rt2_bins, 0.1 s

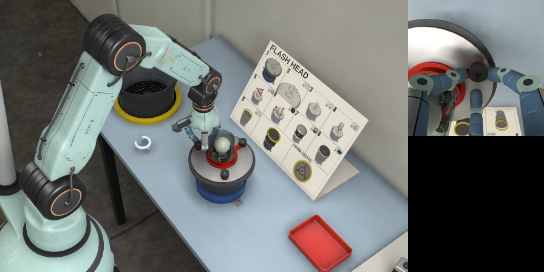R 431 49 149, 0 0 -100, 49 87 0, 29, tips 0 -22 146, 19 12 147, -19 12 147. Base. Camera -181 -851 1408, 37 55 -75, 83 -56 0

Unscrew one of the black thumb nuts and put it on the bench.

0 121 124 128 128 128 128 209 128 126 129 127 129 128 128 128 128 128 128 128
